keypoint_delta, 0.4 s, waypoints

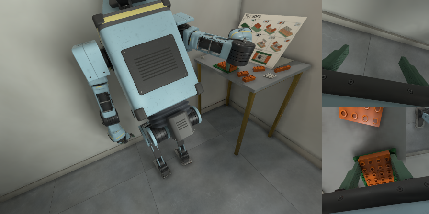R 410 504 945, 0 100 1, -92 1 -40, 62. L -497 1016 841, -1 84 54, 91 -22 35, 110. Base. Camera 1251, -11 63 77, 98 18 0

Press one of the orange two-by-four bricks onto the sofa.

R501500500508501504488499496 L500500500 B500500500
